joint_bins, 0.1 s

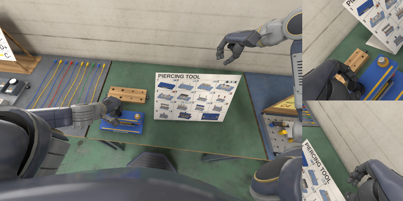R joints 51 66 -52 100 66 -91 2, 513 -219 394, 0 0 -100, 87 50 0, 17, tips 15 31 125, 23 63 125, 6 63 125, -10 40 66, -21 39 60. L joints 83 77 -140 127 6 -43 71, 327 214 155, -1 0 -100, -97 26 1, 17, tips 16 -31 124, 24 -63 125, 6 -63 125, -10 -41 59, -21 -39 54. Torso joints 782. Base. Head 8 62. Camera 97 9 764, 46 7 -88, 14 -99 0

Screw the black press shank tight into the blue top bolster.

128 128 128 128 128 128 128 46 128 128 128 128 128 128 128 128 128 128 128 128 128 128 128 130 126 128 128 125 126 128 6 127 134 130 128 125 129 128 125 129 128 128 128 128 129 128 128 128 128 128 128 128
